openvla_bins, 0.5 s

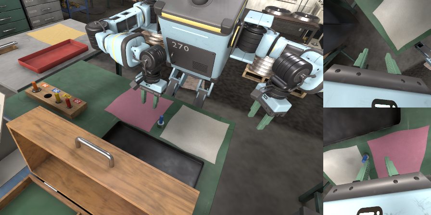R -50 -19 762, -11 72 69, -87 -40 28, 42. L 334 44 650, -12 73 68, -17 -69 71, 50. Base. Camera 634, 11 -73 -68

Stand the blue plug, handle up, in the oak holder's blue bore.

169 149 137 128 128 129 98 128 128 128 128 128 128 116 128 128 128
